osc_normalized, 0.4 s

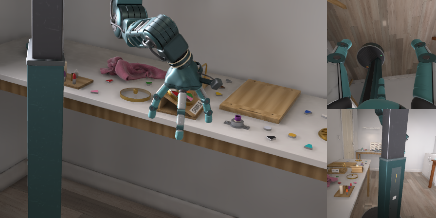R 215 -457 215, 1 -4 -100, -96 -28 0, 148, tips 0 -84 153, 73 42 153, -73 42 153. Base. Camera -107 -1676 761, 20 90 -38, 98 -18 9

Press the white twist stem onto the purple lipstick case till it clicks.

[0.052, 0.027, 0.002, 0.000, -0.002, 0.028, -1.00, 0.000, 0.025, 0.000, -0.019, -0.012, 0.000, 0.019, -0.012, 0.000, -0.001, 0.000, -0.001]
